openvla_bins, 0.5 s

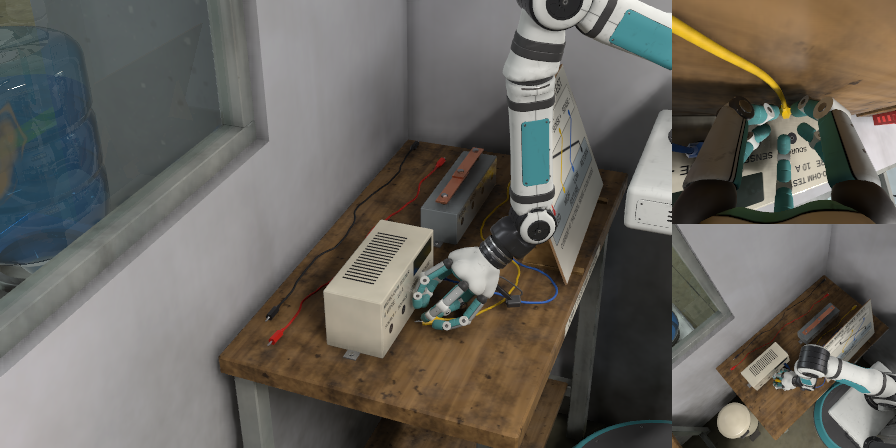R 173 159 1753, -68 66 30, -59 -26 -77, 34, tips 0 -23 146, 25 -8 147, 15 21 147, -16 21 147, -25 -8 147. Base. Camera 1069, -5 -86 -51

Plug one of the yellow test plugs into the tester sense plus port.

128 131 129 128 128 128 0 128 145 121 107 135 116 115 111 117 141 111 117 149 134 117 128 128 128
